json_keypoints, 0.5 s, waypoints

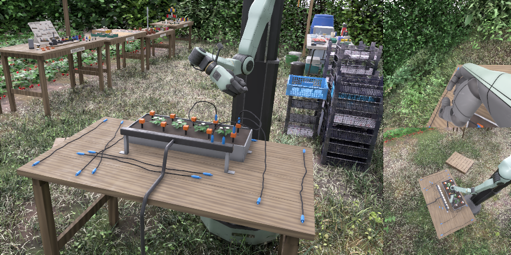R 522 -78 1115, -26 85 -45, 96 17 -23, 10, tips 22 35 129, 24 77 131, 8 52 90, -13 48 79. Base. Camera 1976 -141 1507, -92 -11 -38, -13 99 3
{"arm": {"points": [552.9, -180.3, 1169.5, 507.8, -80.3, 1118.6, 536.5, -75.3, 1111.8], "thumb": [22.1, 35.4, 128.9], "index": [23.7, 76.5, 130.6], "middle": [8.0, 52.4, 89.6], "ring": [-13.1, 48.1, 79.5]}, "base": [0.0, 0.0, 0.000]}

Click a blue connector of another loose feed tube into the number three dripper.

{"arm": {"points": [534.1, -98.1, 1203.6, 504.3, 2.7, 1143.8, 532.6, 0.9, 1134.2], "thumb": [22.3, 35.2, 128.7], "index": [23.7, 76.5, 130.5], "middle": [8.0, 52.4, 89.8], "ring": [-13.3, 48.3, 79.0]}}
